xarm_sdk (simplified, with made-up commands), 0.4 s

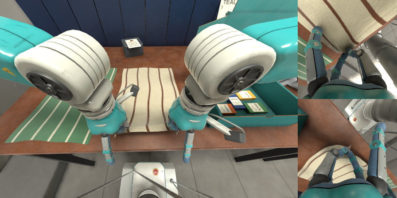R 266 -88 67, 1 0 -100, -4 100 0, 0, tips 0 -6 124, 82 0 119, 0 7 124, -76 0 122. L 257 96 63, -1 1 -100, 4 -100 -1, 0, tips 0 5 123, 76 0 122, 0 -7 123, -77 0 121. Base. Head 0 52. Camera 151 0 352, 61 0 -79, 0 -100 0
right.set_servo_cartesian([265.9, -88.3, 67.0, 179.9, 0.3, -177.6])
right.set_gripper_position(0)
right.move_thumb(0.0, -5.9, 124.1)
right.move_index(81.9, 0.0, 119.5)
right.move_middle(0.0, 6.8, 123.7)
right.move_ring(-75.6, 0.0, 121.6)
left.set_servo_cartesian([257.3, 95.8, 63.0, -179.7, 0.3, 2.2])
left.set_gripper_position(0)
left.move_thumb(0.0, 5.2, 123.0)
left.move_index(75.5, 0.0, 121.7)
left.move_middle(0.0, -6.6, 122.9)
left.move_ring(-77.2, 0.0, 121.0)
base.move(0.0, 0.0, 0.0)
head.move(0.1, 52.0)

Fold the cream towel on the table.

right.set_servo_cartesian([263.8, -88.4, 126.2, 180.0, 0.2, -177.7])
right.move_thumb(0.0, 12.7, 112.2)
right.move_index(84.2, 0.0, 118.0)
right.move_middle(0.0, -17.6, 106.4)
right.move_ring(-75.4, 0.0, 121.6)
left.set_servo_cartesian([256.1, 95.4, 121.9, -179.5, 0.4, 2.2])
left.move_thumb(0.0, -11.0, 112.6)
left.move_index(75.6, 0.0, 121.7)
left.move_middle(0.0, 16.6, 106.5)
left.move_ring(-76.0, 0.0, 121.3)
